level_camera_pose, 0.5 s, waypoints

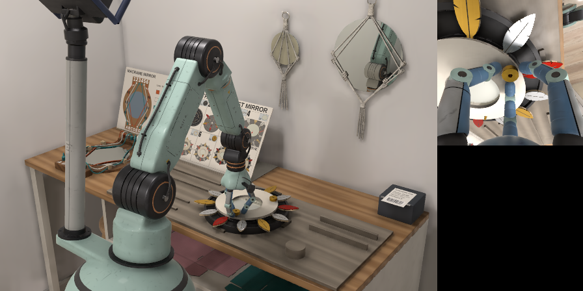R 43 882 1588, 0 100 0, -100 0 1, 31, tips 0 -23 147, 20 12 147, -21 12 147. Base. Camera 950, -1 38 92, 100 2 0
R511720647500600500400500501031t500500500i500500500m500500500 B500500500

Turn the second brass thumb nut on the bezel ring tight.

R511720647500600500433500426031
